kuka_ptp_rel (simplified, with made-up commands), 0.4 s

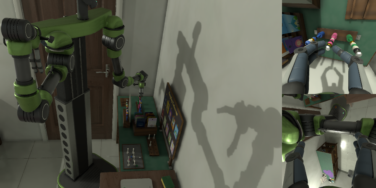R joints 58 78 109 4 108 -3, 189 -403 1703, -23 36 -90, 56 -71 -42, 126, tips 0 -75 146, 12 74 147, -12 74 147. L joints 88 9 72 -18 -62 -134, 88 660 887, 15 -19 -97, -60 76 -25, 17, tips 0 17 145, 12 -17 146, -12 -17 146. Torso joints 832. Base. Camera 1021 -940 2165, -42 71 -56, 83 55 9

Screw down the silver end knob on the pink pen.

L: PTP_REL {A1 -0.21, A2 1.06, A3 -1.34, A4 -2.69, A5 -19.88, A6 44.35}
L: GRIP(19.2)
L: SET_index({index_x 0.0, index_y -1.2, index_z 0.8})
